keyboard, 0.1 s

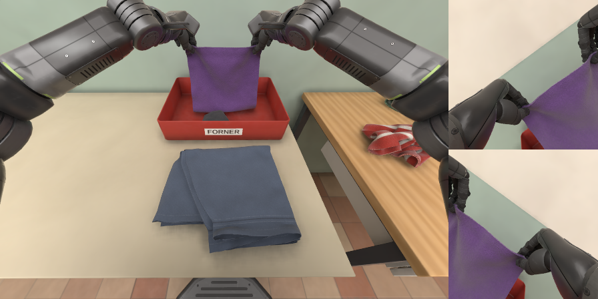R 100 148 566, -18 80 58, -17 -60 78, 0, tips 16 37 125, 21 52 126, 2 47 125, -13 47 122, -27 49 109. L -104 149 565, 17 80 58, -16 60 -78, 0, tips 15 -41 124, 21 -51 126, 4 -49 125, -13 -47 121, -28 -49 109. Base. Head 0 34. Camera 397, 0 76 66, 100 0 0

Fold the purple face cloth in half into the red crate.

R> f6 w3 L> f6 w3 i1
